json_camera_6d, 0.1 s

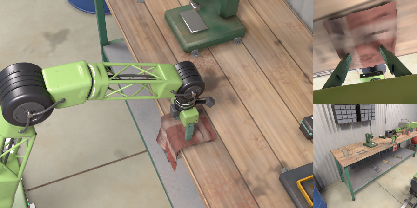R 89 77 1534, 0 60 80, 36 75 -56, 80. Base. Camera 2168, 0 -60 -80
{"arm": {"position": [0.089, 0.077, 1.534], "rotation": [0.932, -0.292, 0.215, 0.362, 0.746, -0.558], "gripper": 0.080}, "base": [0.000, 0.000, 0.000]}

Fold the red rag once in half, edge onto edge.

{"arm": {"position": [0.073, 0.082, 1.532], "rotation": [0.932, -0.291, 0.218, 0.364, 0.747, -0.557], "gripper": 0.080}, "base": [0.000, 0.000, 0.000]}
